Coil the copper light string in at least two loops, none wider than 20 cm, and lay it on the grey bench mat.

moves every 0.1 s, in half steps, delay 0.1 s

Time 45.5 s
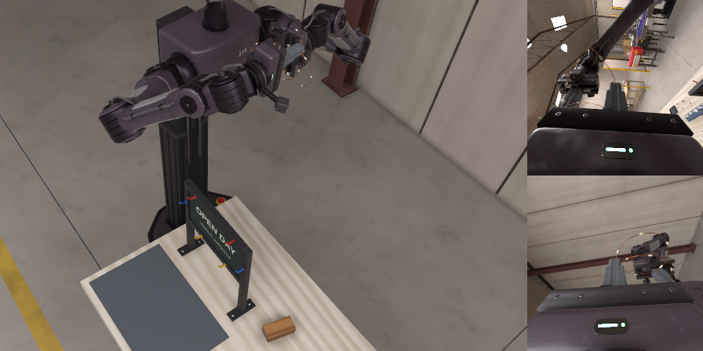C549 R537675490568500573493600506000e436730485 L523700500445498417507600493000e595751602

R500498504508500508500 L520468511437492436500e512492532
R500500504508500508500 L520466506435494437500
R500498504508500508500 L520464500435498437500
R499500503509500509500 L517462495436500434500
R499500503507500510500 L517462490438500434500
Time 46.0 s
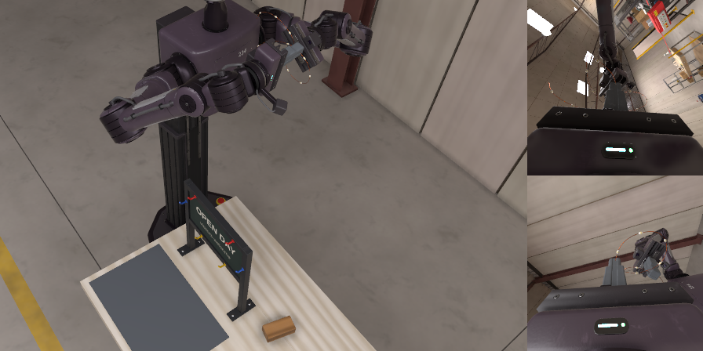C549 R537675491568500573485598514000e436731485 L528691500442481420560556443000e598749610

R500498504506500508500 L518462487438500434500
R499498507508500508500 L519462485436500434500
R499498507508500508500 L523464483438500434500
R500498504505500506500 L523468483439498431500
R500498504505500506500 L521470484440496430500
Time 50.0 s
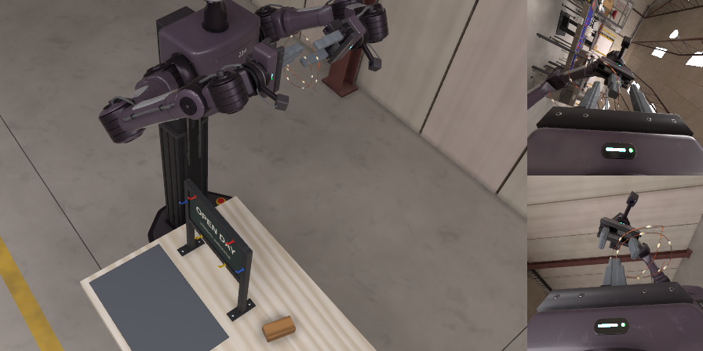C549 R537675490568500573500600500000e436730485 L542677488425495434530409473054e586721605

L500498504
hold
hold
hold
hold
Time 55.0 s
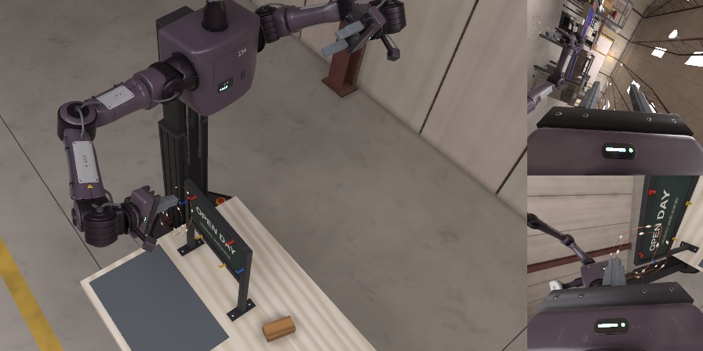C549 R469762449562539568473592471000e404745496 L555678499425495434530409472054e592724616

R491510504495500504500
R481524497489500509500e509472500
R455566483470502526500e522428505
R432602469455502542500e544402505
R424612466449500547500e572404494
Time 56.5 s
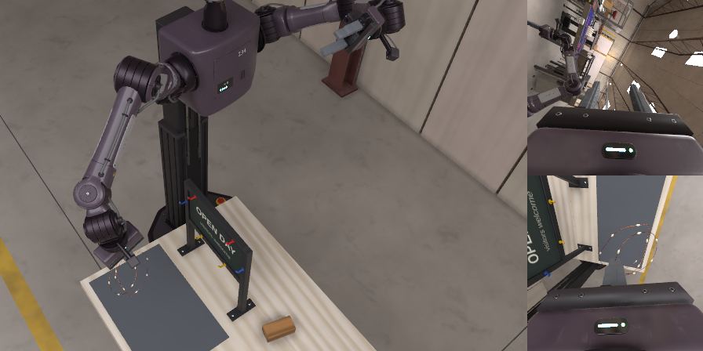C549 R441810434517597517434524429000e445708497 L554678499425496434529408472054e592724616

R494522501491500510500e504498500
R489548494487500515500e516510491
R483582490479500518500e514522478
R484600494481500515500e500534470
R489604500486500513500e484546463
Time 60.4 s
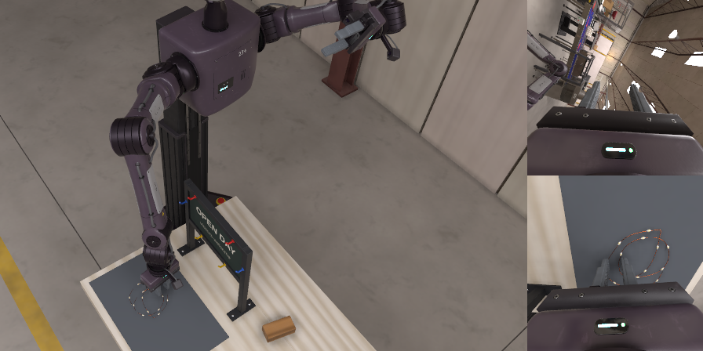C549 R455879450500600499432499427022e441739481 L555678499425495434530409472054e592724616

R502478504
R500464504500500500518
R498448505
R494434507
R484426518
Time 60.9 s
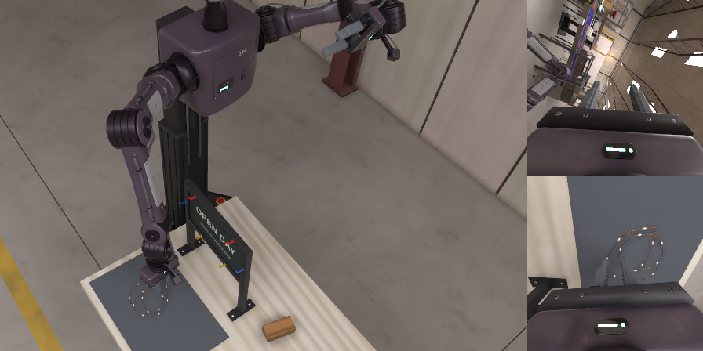C549 R455871450500600499432500427022e439733483 L555678499425495434530409472054e592724616

R470420531
R465424535
R470432531e474448540
R478448521e471468533
R490464511e478484521
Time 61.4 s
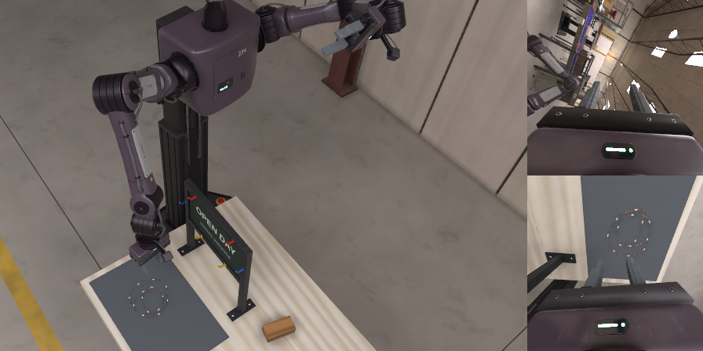C549 R448851457500600499432499427040e431715494 L555678500425495434530408473054e592724616

R496480506e491494509
hold
hold
hold
hold
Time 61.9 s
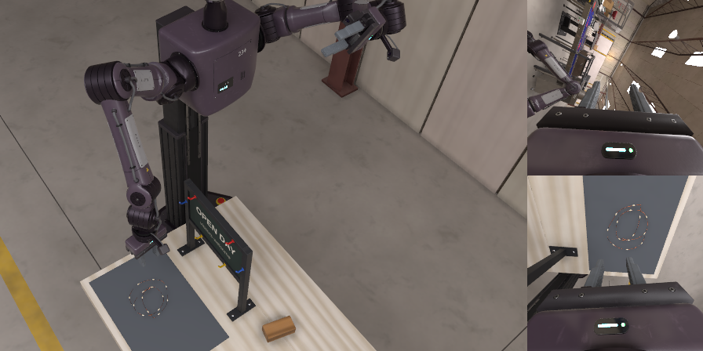C549 R446846458500600499432500427040e428712498 L555678499425496434530409472054e592724616

hold
hold
hold
hold
hold
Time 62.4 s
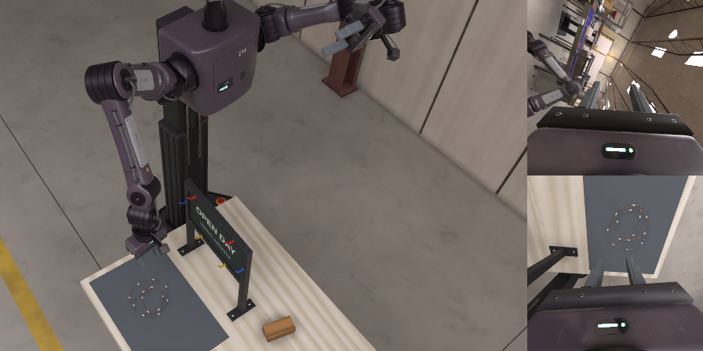C549 R446846458500600499432499427040e428712498 L555678499425495434530409473054e592724616

hold
hold
hold
hold
hold
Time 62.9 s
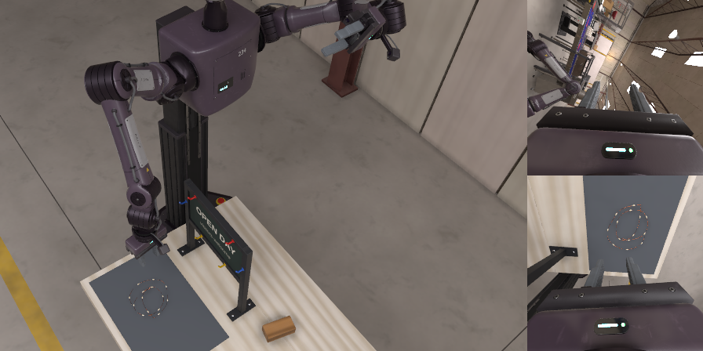C549 R446846458500600499432499427040e428712498 L555678499425495434530409472054e592724616

done
